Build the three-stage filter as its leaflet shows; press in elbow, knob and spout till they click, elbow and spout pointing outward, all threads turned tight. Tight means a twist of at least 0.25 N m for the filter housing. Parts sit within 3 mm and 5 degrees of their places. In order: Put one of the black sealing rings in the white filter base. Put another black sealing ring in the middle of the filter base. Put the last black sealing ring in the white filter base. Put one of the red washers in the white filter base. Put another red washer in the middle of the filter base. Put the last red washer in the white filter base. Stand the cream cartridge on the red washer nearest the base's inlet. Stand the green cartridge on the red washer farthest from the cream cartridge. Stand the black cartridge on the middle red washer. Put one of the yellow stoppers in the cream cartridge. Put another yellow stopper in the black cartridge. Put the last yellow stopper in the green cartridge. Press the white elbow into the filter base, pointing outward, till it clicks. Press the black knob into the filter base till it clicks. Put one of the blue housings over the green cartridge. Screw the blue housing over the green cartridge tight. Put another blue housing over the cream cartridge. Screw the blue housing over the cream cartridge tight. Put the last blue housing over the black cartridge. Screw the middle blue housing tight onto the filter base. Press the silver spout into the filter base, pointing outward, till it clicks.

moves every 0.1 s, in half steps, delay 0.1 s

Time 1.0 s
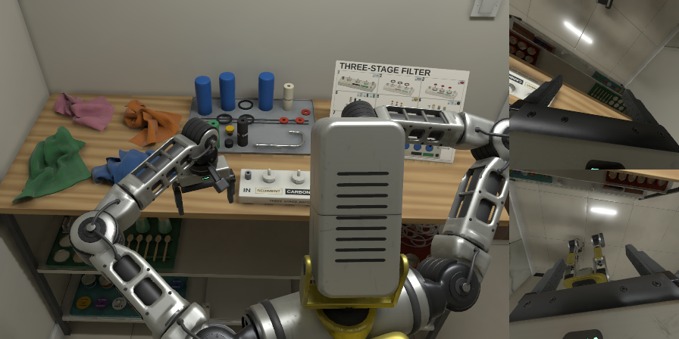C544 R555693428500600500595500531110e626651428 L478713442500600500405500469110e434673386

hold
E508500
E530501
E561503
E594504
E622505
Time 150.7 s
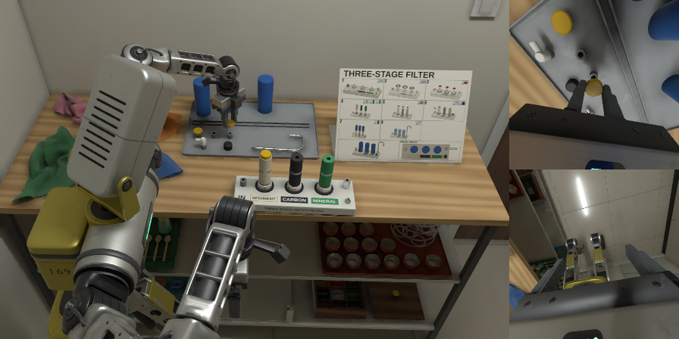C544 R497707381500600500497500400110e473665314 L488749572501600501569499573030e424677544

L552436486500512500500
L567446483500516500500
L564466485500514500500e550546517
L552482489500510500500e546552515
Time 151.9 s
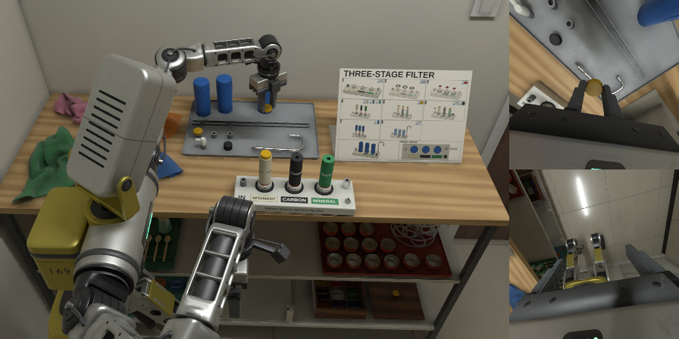C544 R497707381500600500497500400110e473665314 L522731562500600500586500551030e455676541

L567486443502522499500
L555486434500522497500
L542486426499522498500
L532486419500522500500
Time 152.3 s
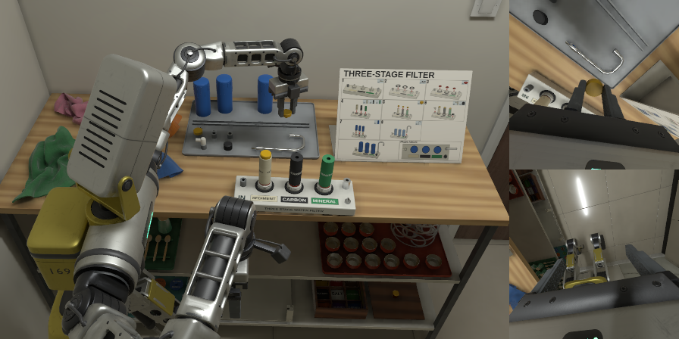C544 R497707381500600500497500400110e473665314 L536728550501600500593499536030e466671534

L522484409500524500500
L512484396499524498500e506480485
L505484389499524498500e504480485
L498486387498522501500e506476481
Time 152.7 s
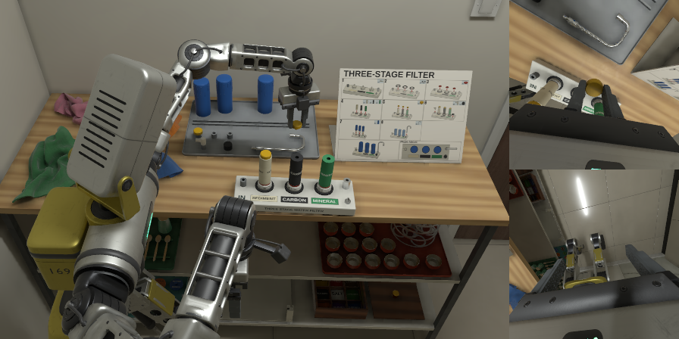C544 R497707381500600500497500400110e473665314 L540725529501600500598499519030e468666530

L496488391498520501500e510476477
L496492401500516500500e512478476
L497500422500510500500
L497506450498506501500
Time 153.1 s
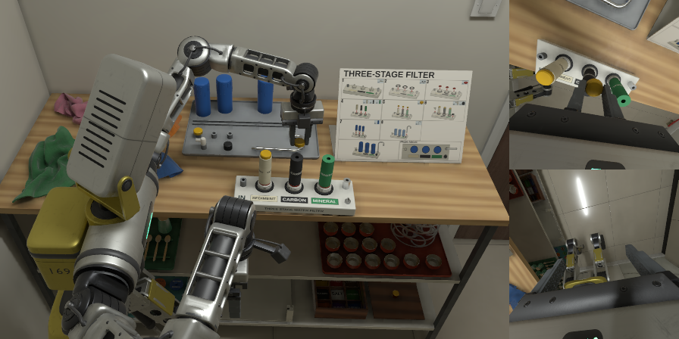C544 R497707381500600500497500400110e473665314 L539723506501600500600499505030e470661525

L499506476
hold
hold
hold
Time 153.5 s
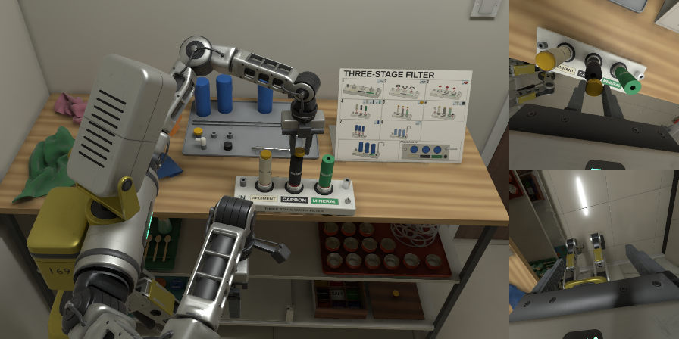C544 R497707381500600500497500400110e473665314 L539724502500600499600500503030e471661524

hold
hold
L500500500
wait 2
L498502501
L496502505502500499500
L497504510
L496504511
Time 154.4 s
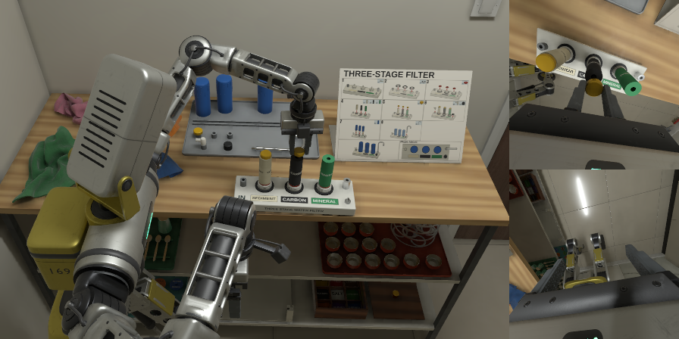C544 R497707381500600500497500400110e473665314 L539724503501600500600499504030e470661525

L497504510502502499500
L498506507
L500510503
L500512500
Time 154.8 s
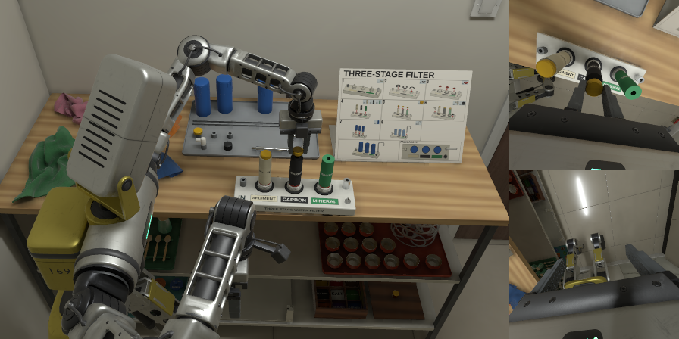C544 R497707381500600500497500400110e473665314 L538726504501600501600499503030e469661526

L500512500
L500510500
L500512500
L500512500
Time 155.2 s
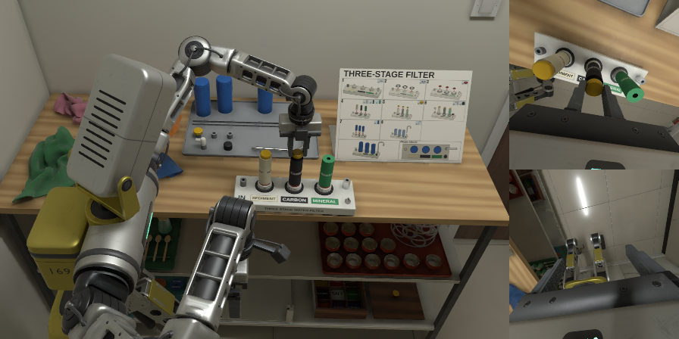C544 R497707381500600500497500400110e473665314 L538728504501600501600499503030e470662526

L500512500
L500510500
hold
hold
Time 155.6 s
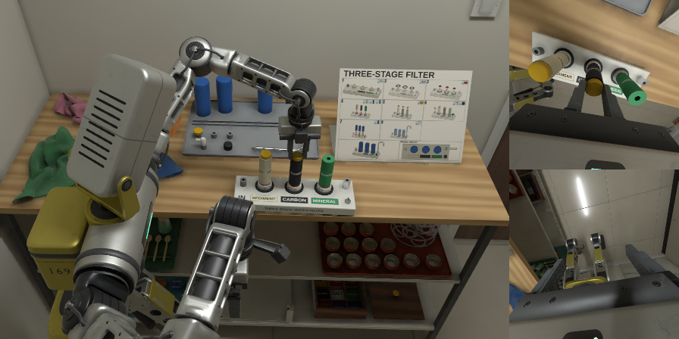C544 R497707381500600500497500400110e473665314 L538730504501600501600499503030e470662526

L500502500500500500514
hold
hold
hold
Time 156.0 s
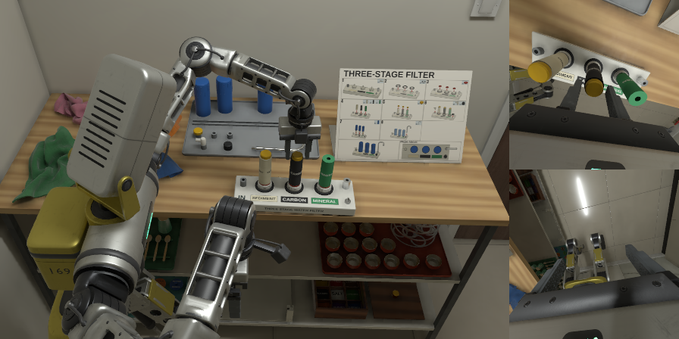C544 R497707381500600500497500400110e473665314 L538730504501600501600499503044e470663526

L500494500
L500476500
L498458501
L492448506500498500500
L480450517503496500500e474492509
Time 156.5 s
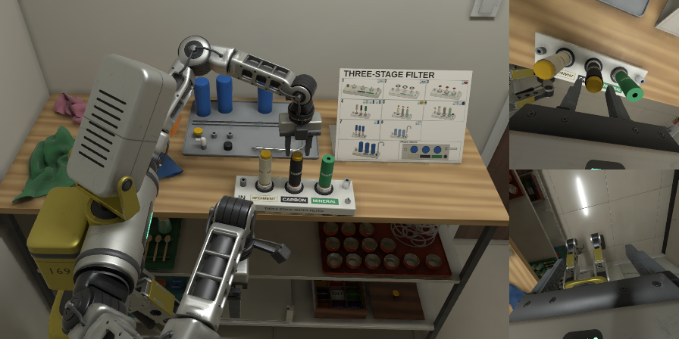C544 R497707381500600500497500400110e473665314 L538724504501600501600499503044e468660526

L460468537506492501500
L439490555506488501500
L421512571508484501500
L411528578512480503500
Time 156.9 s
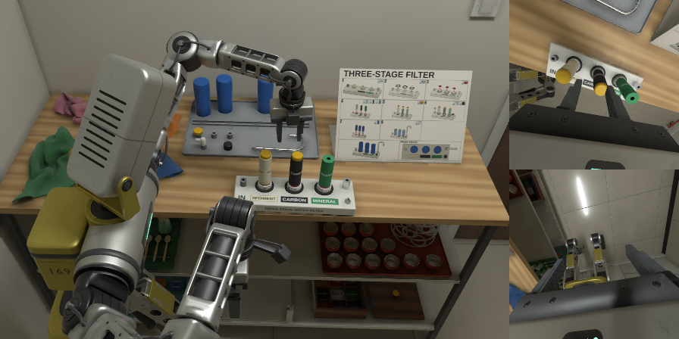C544 R497707381500600500497500400110e473665314 L528719513501600504599498510044e456663534

L408536581515478504500e422556553
L413536577516476505500e427568549
L421534569515476506500e439568538
L431530559512480506500e443540520
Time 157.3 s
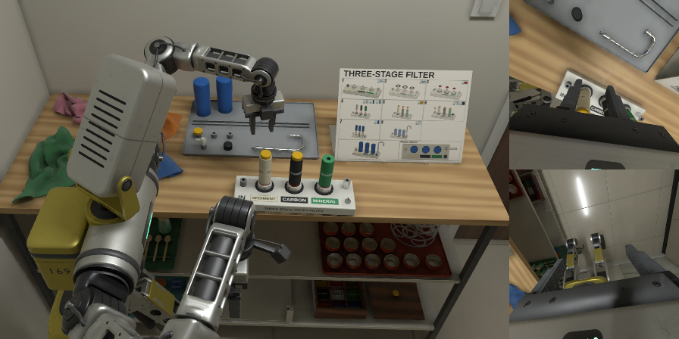C544 R497707381500600500497500400110e473665314 L509726530497599514597499526044e440676544

L431530559512480506500e438500501
L421530569515476506500e432470486
L413532575516474508500
L410536577514474509500
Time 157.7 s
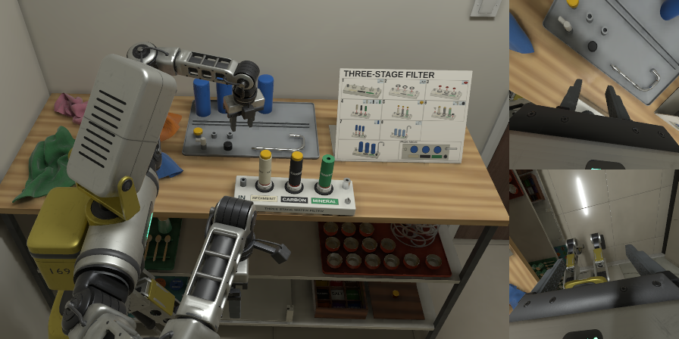C544 R497707381500600500497500400110e473665314 L493733544491597522591499541044e426673542

L409538578514476509500
L409540578513476508500
L412544573512478509500
L422552566509484508500
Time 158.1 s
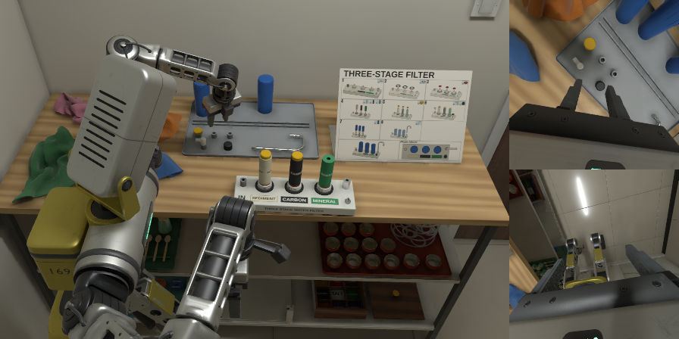C544 R497707381500600500497500400110e473665314 L474742560480594529582500557044e416667537

L437554557506488505500
L459548538505492504500
L480536520
L493518508
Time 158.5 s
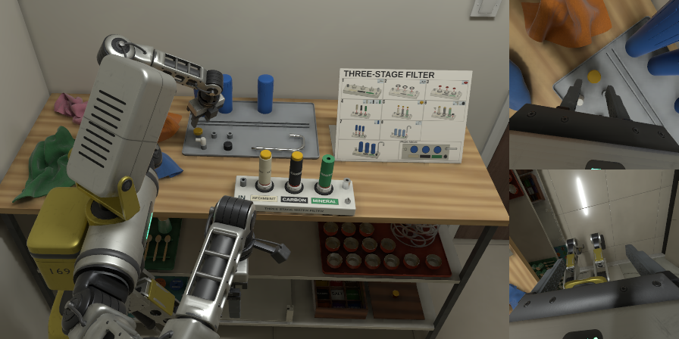C544 R497707381500600500497500400110e473665314 L462752570474592531577500563044e415668537

hold
L500500500
hold
hold
hold
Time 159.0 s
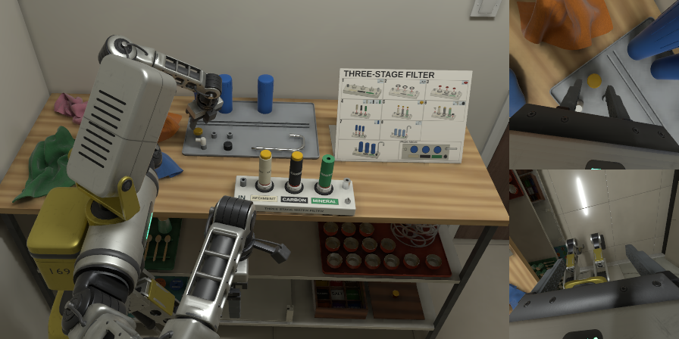C544 R497707381500600500497500400110e473665314 L462754571474591531577500563044e415668537

L498512504
L494524509
L491534512
L491534512
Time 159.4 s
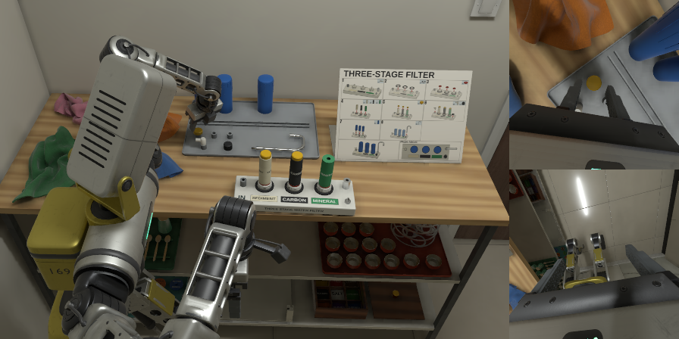C544 R497707381500600500497500400110e473665314 L460758573474591531577500563044e416669538

L493528510
L494520509
hold
L498504501
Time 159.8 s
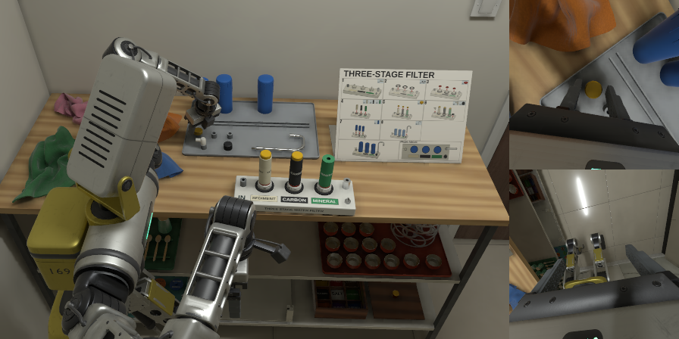C544 R497707381500600500497500400110e473665314 L459763575474591531577500563044e418671539

hold
hold
L500500500500500500476
hold
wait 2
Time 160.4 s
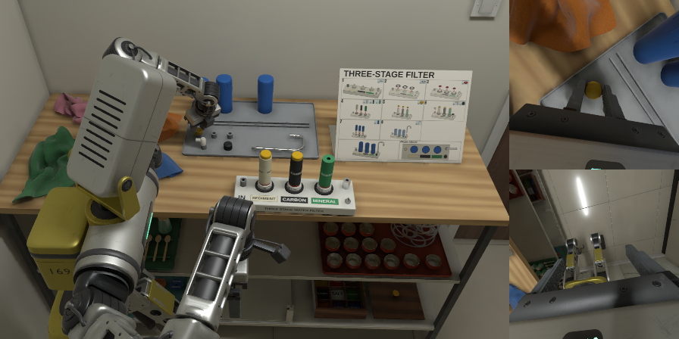C544 R497707381500600500497500400110e473665314 L459763575474591531577500563030e418671539

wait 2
L500480500
L502460499
L506440495500502500500
L514432489500508500500e478482484
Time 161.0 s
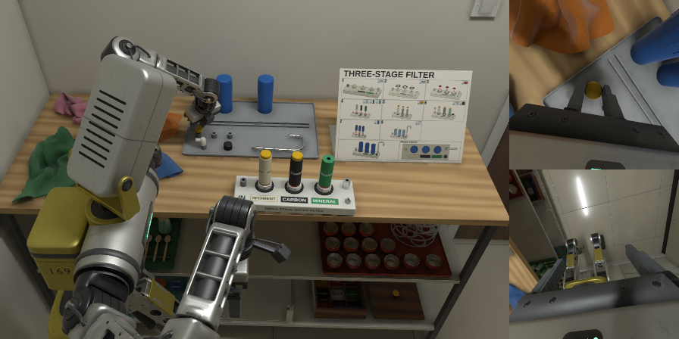C544 R497707381500600500497500400110e473665314 L459757574474591531577500563030e415668537

L538432474500520500500
L561438457500532500500
L580448443500544500500
L591458435500552500500
